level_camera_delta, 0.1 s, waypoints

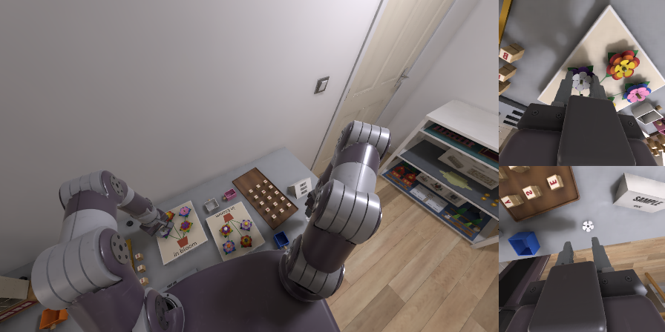R 285 755 365, 0 100 -1, 86 1 51, 38. L -394 814 300, -1 100 0, 49 0 87, 34. Base. Head -17 50. Camera 866, 0 76 64, 100 0 0

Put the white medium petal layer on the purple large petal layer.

R499500499500500500500 L500501500500500500501 B500499500 E501500
